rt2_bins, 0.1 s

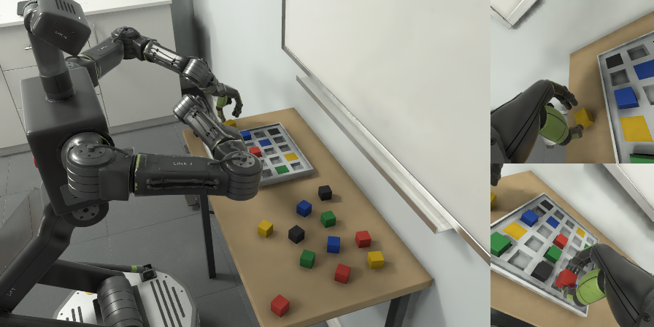R 422 -9 825, 0 0 -100, 100 -10 0, 25, tips 15 27 124, 24 66 125, 6 66 125, -10 42 56, -22 41 51. L 518 224 813, 0 -1 -100, -96 -29 0, 36, tips 15 -21 124, 23 -72 125, 6 -73 125, -10 -40 66, -21 -39 59. Base. Camera 45 -1077 1669, 30 74 -61, 92 -40 -3

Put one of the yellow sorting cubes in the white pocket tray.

0 128 128 128 128 128 128 229 128 128 128 128 128 128 128 128 128 128 128 128 128 128 128 128 128 128 128 128 128 158 128 128 128 128 128 128 128 128 128 128 128 128 128 128 128 128 128 128
